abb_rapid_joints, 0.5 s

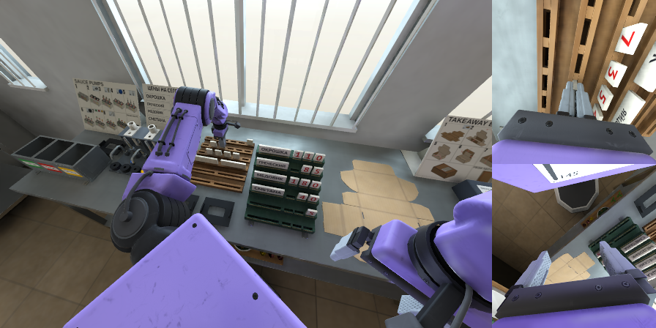R joints 128 40 96 131 95 114 -124, 258 -75 381, 0 0 -100, 0 100 0, 94. L joints 109 35 -17 56 22 -58 94, 503 602 48, 0 0 -100, -86 -51 0, 7. Torso joints 784. Base. Head 43 51. Camera 105 52 694, 46 43 -78, 68 -73 0
T_ROB_R: MoveAbsJ [128.3,39.9,96.2,130.6,95.0,113.9,-123.9], vmax, fine, tool0;
T_ROB_R: g_MoveTo 94.0;
T_ROB_L: MoveAbsJ [109.5,34.8,-17.0,56.4,22.3,-58.3,93.9], vmax, fine, tool0;
T_ROB_L: g_MoveTo 6.9;
Set_torso [784.0];
Set_base [0.0,0.0,0.0];
Set_head [43.1,51.1];

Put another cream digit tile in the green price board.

T_ROB_R: MoveAbsJ [128.3,40.0,96.2,130.8,95.0,113.9,-123.8], vmax, fine, tool0;
T_ROB_L: MoveAbsJ [116.9,33.6,-20.2,61.9,20.9,-59.0,93.3], vmax, fine, tool0;
T_ROB_L: g_MoveTo 0.0;
